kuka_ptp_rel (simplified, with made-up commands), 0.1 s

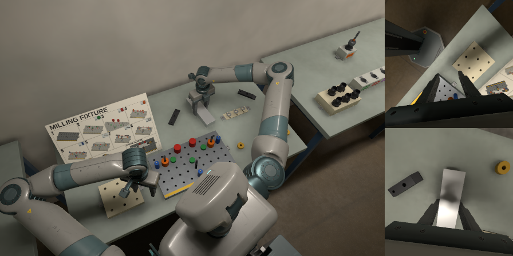R joints 102 62 -121 97 -87 69 42, 579 -460 18, -1 0 -100, -15 -99 0, 58. L joints 90 20 -80 139 97 -96 64, 354 47 159, 0 0 -100, 82 57 0, 60. Torso joints 705. Base. Camera -5 166 1136, 39 -39 -83, -66 -75 4

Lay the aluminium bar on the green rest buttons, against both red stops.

R: PTP_REL {A1 -0.05, A2 -0.28, A3 0.00, A4 -0.36, A5 0.31, A6 0.38, A7 -0.15}
R: GRIP(47.6)
